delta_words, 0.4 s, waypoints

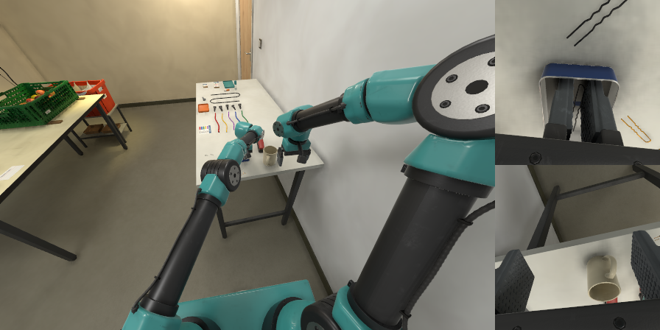R 186 469 508, 0 100 0, -99 0 -15, 94. L -20 669 754, 0 100 -1, -100 0 -7, 12. Camera 685, 0 70 71, 100 0 0

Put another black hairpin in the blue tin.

L left 1 up 30 near 6 cw 3 open 32
